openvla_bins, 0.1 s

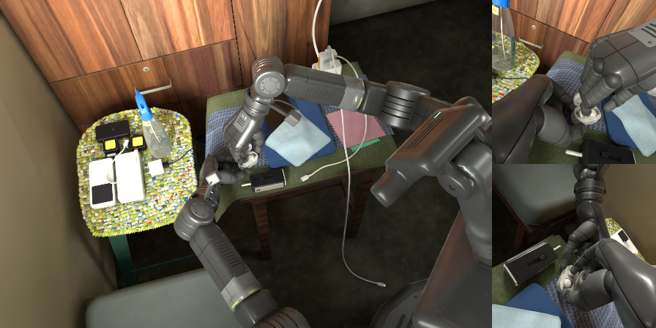R 11 -24 1235, 19 45 87, -79 60 -14, 15, tips 15 26 125, 15 68 125, 6 43 74, -10 40 66, -22 39 60. L -13 4 1253, 76 -16 62, 55 68 -49, 12, tips 15 -29 125, 15 -66 125, 6 -45 62, -10 -43 56, -22 -42 51. Camera 1633, -8 -49 -87

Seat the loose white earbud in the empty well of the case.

128 128 128 128 128 128 40 128 128 128 128 128 128 128 128 128 128 128 128 128 128 128 128 128 128 128 128 128 0 128 128 128 128 128 128 128 128 128 128 128 128 128 128 128
